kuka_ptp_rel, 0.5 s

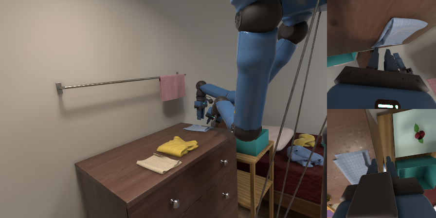R joints 6 29 80 1 -103 -6, 621 -269 241, 10 0 -99, 0 -100 0, 28. L joints -47 10 95 -10 -58 -30, 494 -187 237, 60 -44 -67, 80 33 50, 20. Torso joints 788. Base. Camera -109 801 558, 71 -69 -18, -71 -70 -10

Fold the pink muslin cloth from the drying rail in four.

R: PTP_REL {A1 0.01, A2 -0.18, A3 -0.46, A4 0.00, A5 0.66, A6 -0.01}
L: PTP_REL {A1 -0.04, A2 -0.32, A3 -0.15, A4 -0.10, A5 0.47, A6 0.14}
SET_torso({t1 13.2})
